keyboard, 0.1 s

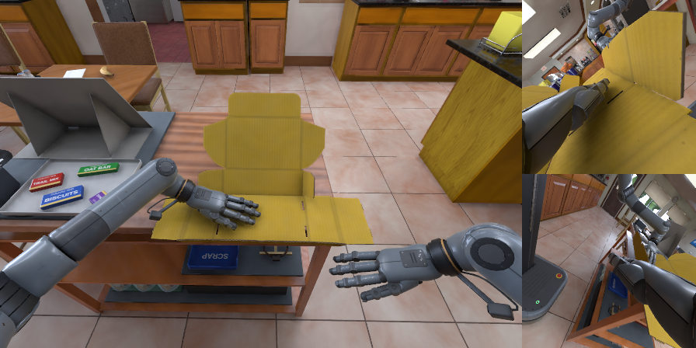R 260 542 190, -7 100 0, -99 -7 14, 29, tips 58 103 74, 34 144 95, 6 153 101, -22 144 97. L -105 588 384, 30 95 -5, -94 31 12, 28, tips 58 -103 74, 33 -143 97, 6 -153 102, -22 -144 98. Base. Head 0 45. Camera 1398, 0 71 71, 100 0 0

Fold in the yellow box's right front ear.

R> a2 r2 w12 L> x16
